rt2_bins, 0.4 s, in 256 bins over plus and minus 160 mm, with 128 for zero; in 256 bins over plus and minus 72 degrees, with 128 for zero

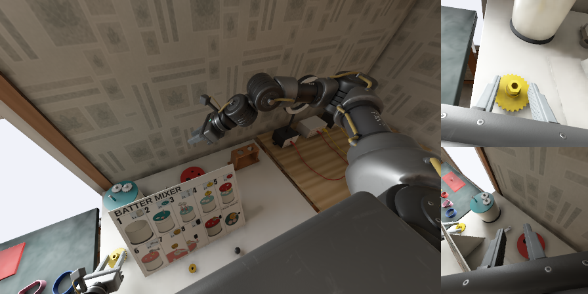R 537 -109 344, 44 63 -64, 82 -57 0, 30. L 368 291 27, 78 -14 -61, -18 -98 0, 46. Base. Camera 123 -32 741, 62 -27 -74, -41 -91 0

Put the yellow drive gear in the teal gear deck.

0 128 128 128 128 128 128 186 128 128 128 128 128 128 255 128 128 128
